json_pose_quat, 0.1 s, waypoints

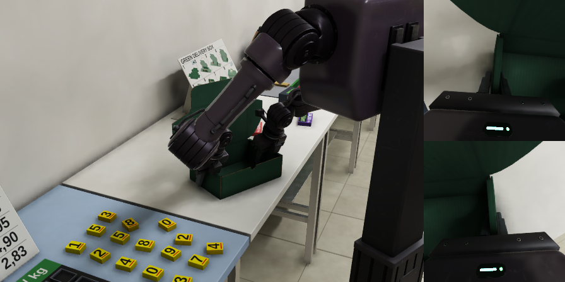R 464 -104 23, 40 -2 -92, -4 -100 0, 9. L 474 140 21, 40 -2 -92, -3 -100 1, 17. Base. Camera -627 982 783, 71 -57 -41, -62 -78 0
{"right": {"position": [0.464, -0.104, 0.023], "rotation": [0.005, 0.979, -0.020, 0.204], "gripper": 0.009}, "left": {"position": [0.474, 0.140, 0.021], "rotation": [0.007, 0.979, -0.015, 0.203], "gripper": 0.017}, "base": [0.000, 0.000, 0.000]}

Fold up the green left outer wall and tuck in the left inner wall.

{"right": {"position": [0.469, -0.102, 0.023], "rotation": [-0.005, 0.977, -0.021, 0.214], "gripper": 0.000}, "left": {"position": [0.477, 0.140, 0.022], "rotation": [0.006, 0.977, -0.013, 0.214]}}
